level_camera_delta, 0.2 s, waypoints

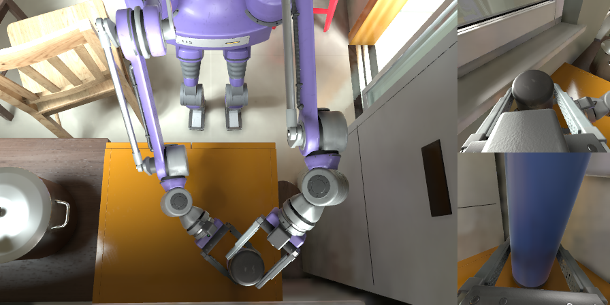R 65 938 -48, 72 27 -64, -66 -1 -75, 74. L 55 765 -42, -58 53 -62, -73 0 68, 71. Camera 1003, 2 97 26, 100 -2 0

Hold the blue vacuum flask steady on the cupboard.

R500500500501500500490 L498502500500562500491
